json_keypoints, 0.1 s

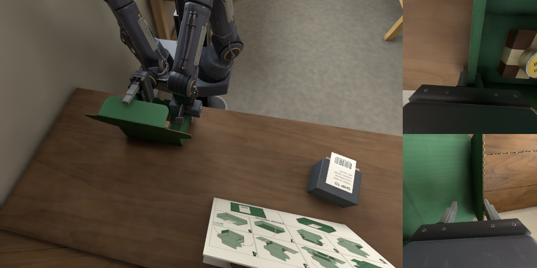R 478 -48 1040, 99 -4 16, -16 1 99, 60. L 381 100 858, -3 0 -100, -4 -100 0, 9. Base. Camera 776 260 1548, -44 -12 -89, -20 98 -4
{"right": {"points": [359.7, -43.2, 1020.7, 484.5, -48.4, 1000.3, 471.6, -47.9, 1079.6]}, "left": {"points": [384.9, 100.0, 978.2, 380.9, 85.2, 858.3, 382.0, 114.2, 858.2]}, "base": [0.0, 0.0, 0.000]}

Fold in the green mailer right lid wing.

{"right": {"points": [332.2, -46.2, 1039.6, 450.4, -53.1, 994.9, 453.3, -56.3, 1075.0]}, "left": {"points": [383.7, 100.9, 969.1, 379.0, 91.0, 849.2, 379.8, 111.0, 849.2]}, "base": [0.1, 0.0, 0.000]}
